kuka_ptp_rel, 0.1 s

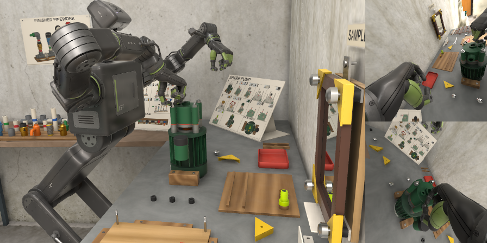R joints 126 44 -96 138 95 -57 50, 300 -38 260, 0 0 -100, 62 78 0, 2, tips 18 35 106, 19 58 108, 7 45 63, -10 42 56, -21 41 52. L joints 117 86 -82 114 119 -75 4, 371 297 338, 0 -26 -97, -82 55 -15, 8, tips 18 -30 106, 18 -64 108, 6 -44 74, -10 -40 66, -22 -39 60. Torso joints 325. Base. Camera 723 -1034 487, -36 90 -25, 93 36 -5

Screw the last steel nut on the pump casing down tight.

R: PTP_REL {A1 2.60, A2 -3.94, A3 -0.39, A4 0.65, A5 -1.27, A6 -4.97, A7 13.82}
R: GRIP(0.1)
L: GRIP(8.7)
